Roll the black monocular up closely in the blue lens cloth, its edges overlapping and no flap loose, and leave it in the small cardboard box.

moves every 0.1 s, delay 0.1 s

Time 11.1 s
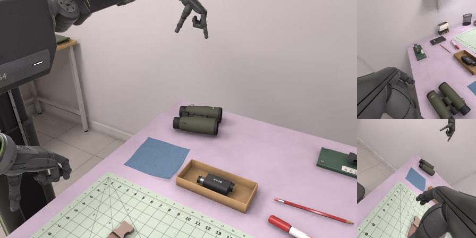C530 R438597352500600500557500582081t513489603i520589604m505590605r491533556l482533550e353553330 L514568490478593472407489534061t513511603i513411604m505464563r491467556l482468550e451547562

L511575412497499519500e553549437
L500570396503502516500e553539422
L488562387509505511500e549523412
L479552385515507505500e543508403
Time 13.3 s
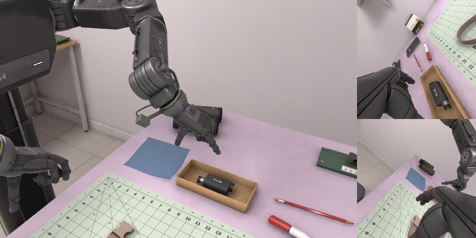C530 R438597351500600500557500582081t513489603i520589604m505590605r491533556l482533550e353554330 L513604393509597525406500534061t513511603i513411604m505464563r491467556l482468550e476544465

L499499503
hold
L499499503
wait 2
L502504501502501499500
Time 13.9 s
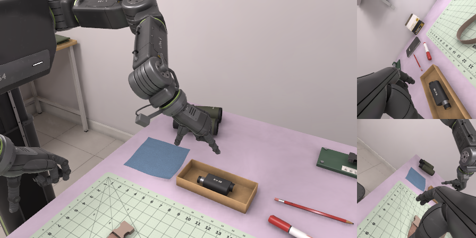C530 R438597351500600500557500582081t513489603i520589604m505590605r491533556l482533550e353554330 L513604394509597525406500534061t513511603i513411604m505464563r491467556l482468550e476543465

L506509500505503498500e494503487
L511517497509506496500
L515522496512508494500
L516526495514510493500
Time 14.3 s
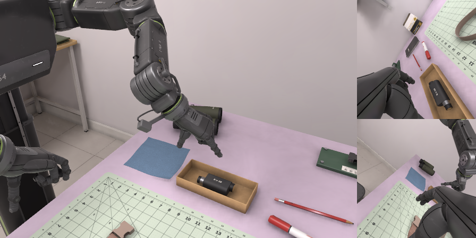C530 R438597351500600500557500582081t513489603i520589604m505590605r491533556l482533550e353554330 L515607393511595529407500537061t513511603i513411604m505464563r491467556l482468550e475544462

L516527496514510493500
L514523497512509493500
L510517498509506494500
L506510500505504496500
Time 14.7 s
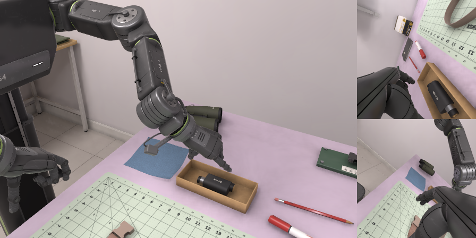C530 R438597351500600500557500582081t513489603i520589604m505590605r491533556l482533550e353554330 L521616392522588543412499547061t513511603i513411604m505464563r491467556l482468550e470552454

hold
hold
hold
L498503501
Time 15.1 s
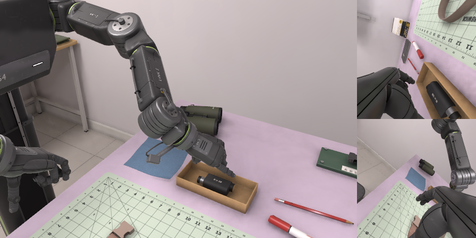C530 R438597351500600500557500582081t513489603i520589604m505590605r491533556l482533550e353554330 L523619391527585546413500550061t513511603i513411604m505464563r491467556l482468550e468555452

L497507499500501500500e496511497
L496513497500502499500e495520496
L496518496499503499500e494522496
L497520497e493525496
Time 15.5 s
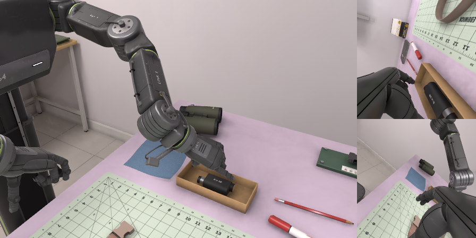C530 R438597351500600500557500582081t513489603i520589604m505590605r491533556l482533550e353554330 L522621390527585546414500551061t513511603i513411604m505464563r491467556l482468550e468558451

L497518498499502499500e493522496
L498516501e493519497
L500512503e495514498
L501511506e497512500
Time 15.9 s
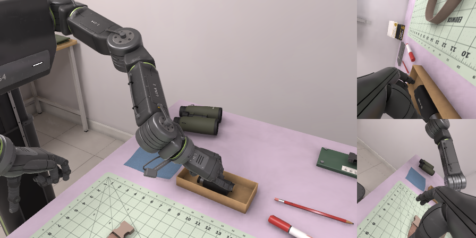C530 R438597351500600500557500582081t513489603i520589604m505590605r491533556l482533550e353554330 L521628389529585545415501553061t513511603i513411604m505464563r491467556l482468550e466565451

L502509507e499511502
L503507507e499509503
L502504506e499507502
hold
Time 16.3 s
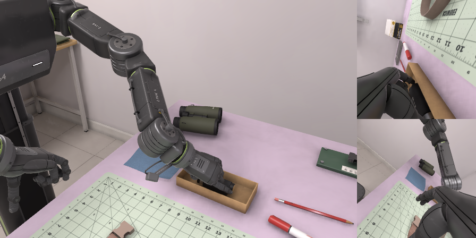C530 R438597351500600500557500582081t513489603i520589604m505590605r491533556l482533550e353554330 L522631390529585544415501553061t513511603i513411604m505464563r491467556l482468550e466569452

hold
hold
hold
Lt500495501
Lt500489501
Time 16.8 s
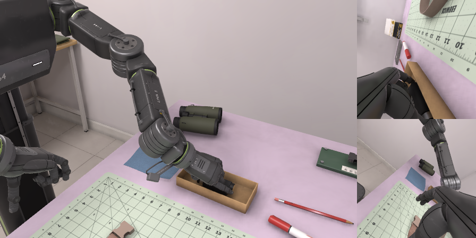C530 R438597351500600500557500582081t513489603i520589604m505590605r491533556l482533550e353554330 L523632391529585544415502553061t513510603i513411604m505464563r491467556l482468550e466569452

Lt500497501i500504501r500499499
Lt500495502i500512504m500500498r500500498l500499498
Lt500490502i500519504m501500497r500500497l501500498
Lt500486503i500515504l501500498
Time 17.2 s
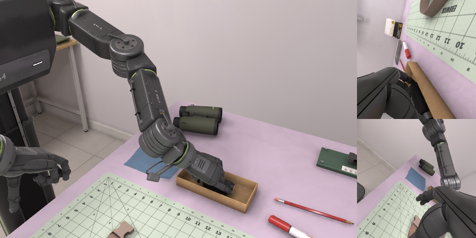C530 R438597351500600500557500582081t513489603i520589604m505590605r491533556l482533550e353554330 L523632391529585544415502553057t513508604i513413605m505463561r492466555l482467549e466569452

Lt500480503i500517503m500500497r500500497l501500498
Ll500500498
Lm500500497r500500498l500500498
Lt500482503r500500498l500500498
hold
Lt501482503m500500497r500500498l500499498
L499497502
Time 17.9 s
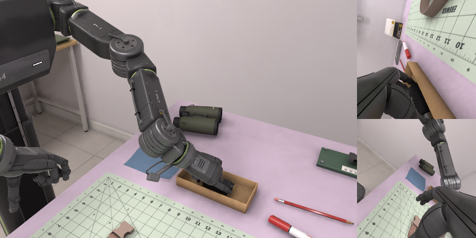C530 R438597351500600500557500582081t513489603i520589604m505590605r491533556l482533550e353554330 L523632391529585544415502553056t512507604i513414605m505463556r492467550l482467545e466569452

L499491502
L500483502m500499498r500499499l500499499
L500476502
L497474503499500501500
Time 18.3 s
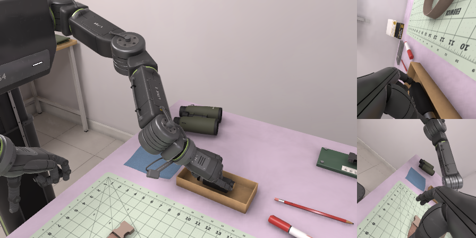C530 R438597351500600500557500582081t513489603i520589604m505590605r491533556l482533550e353554330 L523629391529585544415502553056t513508604i513414605m505463553r492466549l482466543e467568453

L493474503497500502500
L487477504494500504500t500481503r500499499
L481478504490500506500
L476481505488500508500e517487526
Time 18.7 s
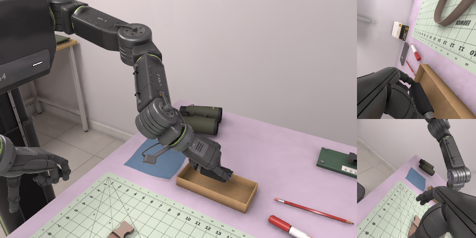C530 R438597351500600500557500582081t513489603i520589604m505590605r491533556l482533550e353554330 L520620391527587540415502553056t513507604i513414605m505462553r492465548l482465543e471563458

L474484506486500509500e517484526
Re503498500 L474489506486500509500e514484525
L474494506485500510500r499499499e512485523
L474497506485500510500e510490523
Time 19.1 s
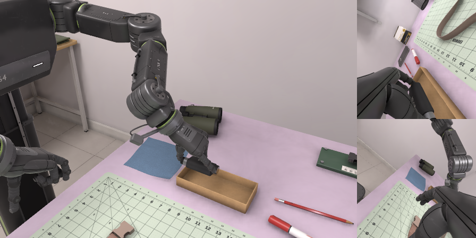C530 R438597351500600500557500582081t513489603i520589604m505590605r491533556l482533550e353554330 L511616392519595525415503553056t513507604i513414605m505462552r492465548l482465543e477558467

L474500506484500511500e509497525
Re503502500 L474500507483500512500
L473500507481499512500
L472501507480499513500
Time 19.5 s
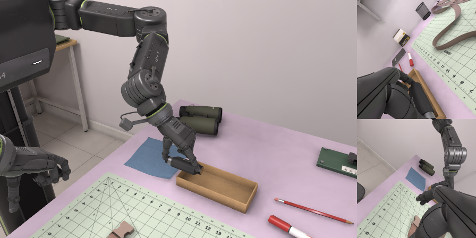C530 R438597351500600500557500582081t513489603i520589604m505590605r491533556l482533550e353552330 L502616393506600506415502553056t513507604i513414605m505462552r491464547l482465543e481555477

L471500507479499513500
L471501507479499513500
L472502507479499512500
L472502507479500512500
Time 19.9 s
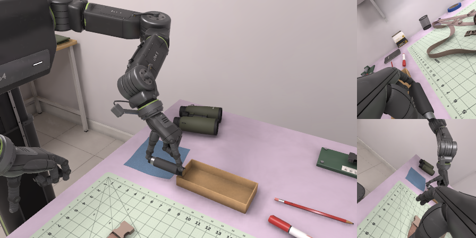C530 R438597351500600500557500582081t513489603i520589604m505590605r491533556l482533550e353553330 L491616394492598481414503551056t513507604i513414605m505462552r491464547l482465543e483561488

L473503507480500512500
L473503506480500512500
L474504506480499512500
L476504506481500511500
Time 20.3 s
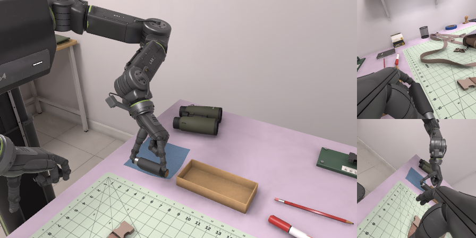C530 R438597351500600500557500582081t513489603i520589604m505590605r491533556l482533550e353553330 L482617395479588458413503550056t513507604i513414605m505462552r491464547l482465543e482569499

L477504506482500510500
L479504505484500509500
L480505504486500508500
L483506504487500507500
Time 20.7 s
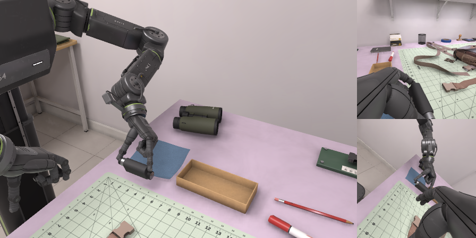C530 R438597351500600500557500582081t513489603i520589604m505590605r491533556l482533550e353553330 L473618396470574441413503549056t513507604i513414605m505462552r491464547l482465543e478578507

L484508503488500507500e489521512
L485512504488500506500e487522511
L486515503489501506500e485523510
L488516503491501505500e484523508
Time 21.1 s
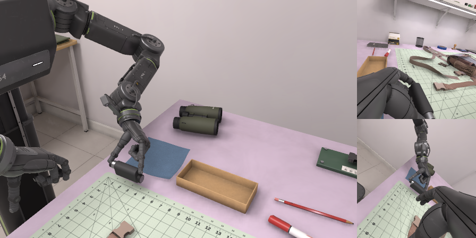C530 R438597351500600500557500582081t513489603i520589604m505590605r491533556l482533550e353554330 L468621396464562430412504548056t512507604i513414605m505462552r491464547l482465543e474586512

L491516502493500504500e486520506
L494513502495500502500
L497510502
L499508502
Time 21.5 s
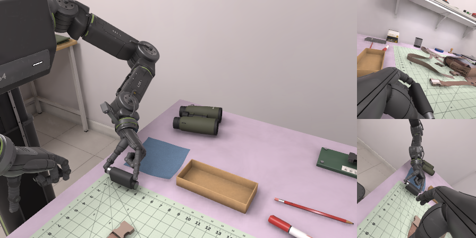C530 R438597351500600500557500582081t513489603i520589604m505590605r491533556l482533550e353553330 L465626396461555426413504548056t512507604i513414605m505462552r491464547l482465543e469593514

L499506501
L499505501
L499503501
L500502501
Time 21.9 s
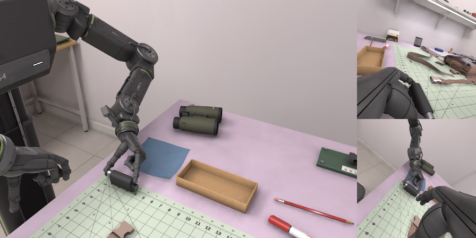C530 R438597351500600500557500582081t513489603i520589604m505590605r491533556l482533550e353553330 L465628397461555426413504549056t512507604i513414605m505462552r491464547l482465543e468595515

hold
Lt499480503i501516503
hold
hold
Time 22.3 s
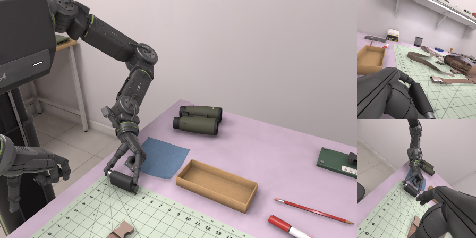C530 R438597351500600500557500582081t513489603i520589604m505590605r491533556l482533550e353553330 L465629397461555426413504549056t513508604i513414605m505462552r491464547l482465543e468595515

Lt499490502i500508502
Lt501500500i499500500
Lt500501500i499499500
Lt500501500i500499500
Lt499501500i500499500
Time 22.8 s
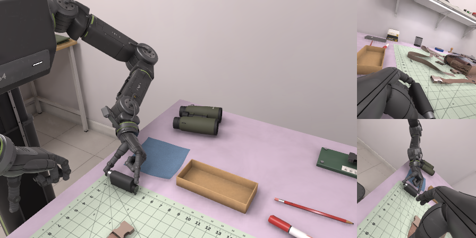C530 R438597351500600500557500582081t513489603i520589604m505590605r491533556l482533550e353553330 L465629397461555426413504549059t514509604i513412604m505462552r491464547l482465543e468595515

Lt499501499i500498499
L499498502
L500497503
L502494505
L503490507t501500501i501497499
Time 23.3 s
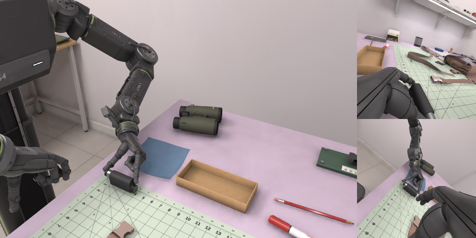C530 R438597351500600500557500582081t513489603i520589604m505590605r491533556l482533550e353553330 L465628397461555426413504549062t513512602i513413604m505462552r491464547l482465543e468595515

L505482510502500499500i500497499m500500502r500501501l500500501
L506472512507500497500t500500501m500501505r501502503l501502502
L507465514511499494500m500502506r500501505l500502504
L506464513513499493500i499500500m500501506l500501503
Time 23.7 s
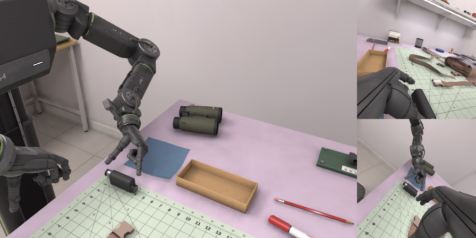C530 R438597351500600500557500582081t513489603i520589604m505590605r491533556l482533550e353553330 L467623400462557427413504548061t514511603i513411604m505463555r491465548l482466544e470590517

L504471511511500494500i500501500m500500505r500500502l500500502e517466498
L502483506507500496500r500500502l501500501
L501493503l501500501
Li500499500r500500502l500500501
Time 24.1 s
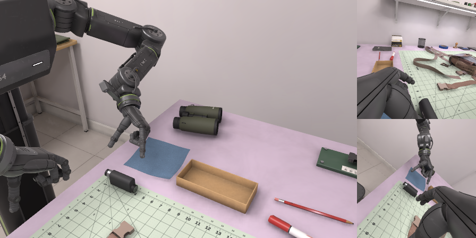C530 R438597351500600500557500582081t513489603i520589604m505590605r491533556l482533550e353554330 L469613403467569435412503548060t513511603i513412604m505464561r492466552l482467547e476579517

Lr500500502l500500501
Ll500500501
Ll500500501
Lm500500501r500500501
Li502500500m499499510
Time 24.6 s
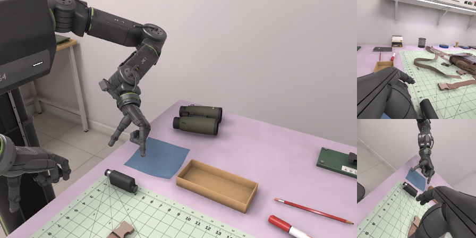C530 R438597351500600500557500582081t513489603i520589604m505590605r491533556l482533550e353554330 L469613404467569436412503548061t513511603i513411604m505464562r492466555l482467549e477578517

Li505500500m499492527l501500501
Li506500500m499468539
Li505498500m501450531
Lm501461514
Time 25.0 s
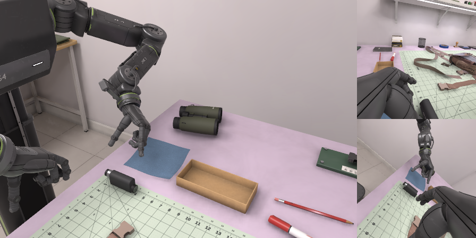C530 R438597351500600500557500582081t513489603i520589604m505590605r491533556l482533550e353554330 L469613403467569436412503548064t513511603i517414605m504455591r492466555l482467550e477578517

Lm501476502
Lm500490499
Lm500495500
Lm500498500
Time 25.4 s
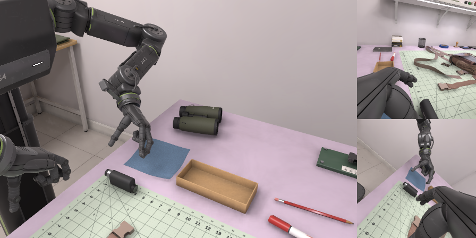C530 R438597351500600500557500582081t513489603i520589604m505590605r491533556l482533550e353554330 L469613403467569436412503548080t513511603i520411604m505412605r492466556l482467550e477578517

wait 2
R503500502t500504501i500494501m500496500 L500499502501502500500t500491502i500506501m500504500
R508500504500499500500t500509501i500488501m500491500 L501498503502503499500t500485501i500512501m500510500
R516501506500498500500t500511501i500486501m500488500 L504497504504506498500t500484501i500513500m500512500
R523502508500497500500t500513500i500489500m500488500 L506496505505509497500t500488500i500511500m500512500
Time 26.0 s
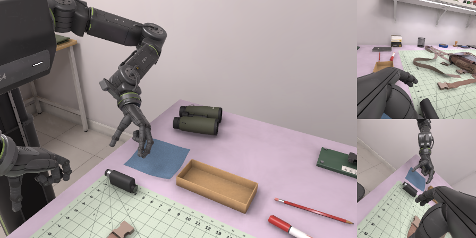C530 R439597352500600500557500582078t513494604i520582605m505585605r491533556l482533550e354554330 L469613404467570437413503550074t513503605i520418606m505415605r492466556l482467550e477577517

R530504511500496500500t500512500i500489500m500488500 L508495507507512496500t500488500i500512500m500512500
R535505513500496500500t500512500i500489500m500488500 L509494508508514495500t500486500i500513500m500512500
R540505516500496500500t500513500i500489500m500488500e545503507 L510494510509516494500t500494500i500512500m500512500
R542506517499496499500t500511500i500495500m500489500e548502510 L510493510510518493500t500496500i500505500m500511500
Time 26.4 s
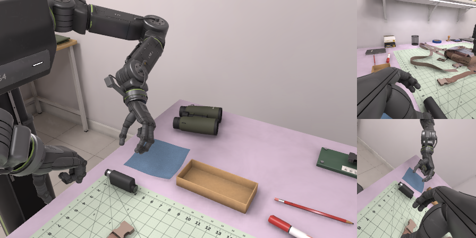C530 R449599355499600501554500584047t513509605i520567606m505570605r491533556l482533550e365555331 L471612406462576447420503560041t513486605i520434605m505431605r492466556l482467550e479570518

R542506519499495499500t500503500i500495500m500495500e546501512 L511493511510519492500t500497500i500504500m500505500
R541507520499495499500t500503500m500496500 L512493511510520491500m500503500
R538507521500496499500t500504499i500496499m500498499 L512494511509520490500t500499500i500501500
R534506522500496499500t501516496i499491498m500492497r500500498l500500498 L512493510508520490500t500494499i500504499m500505499r500500499l500500499
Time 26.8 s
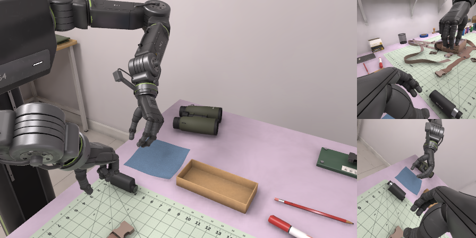C530 R464601361499600500549500587030t513517605i520559606m505560605r491533556l482533550e381556335 L475610410460585466436501577028t513482605i520441605m505440605r492466556l482467550e482557517

R527507523t500502500i500498500m500498500r500501500l501500500 L510495510506519491500t500498500i500501500m500501500r500501500l500500501
R521507523499498499500t500497501i500503501m500502501l500500501 L509496511505518491500i500499500r500501500l500500501
R514507523500498499500t499493502l500500501 L509498511504517491500t500502500r500500501e500493497
R510507524 L510499511504517491500i500499500
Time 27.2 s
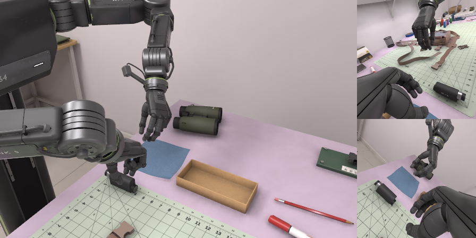C530 R475604369500600500545500589020t513523604i520556605m505557605r492534555l482533550e393558341 L480609414464591482455500589024t513479604i520442605m505442605r492467556l482467550e482550516

R508508525500499500500 L511501511503518491500
R508509526500499500500 L512503512503519491500
R508509527 L513504513502519491500r500500499
R508509528 L513505514502520491500
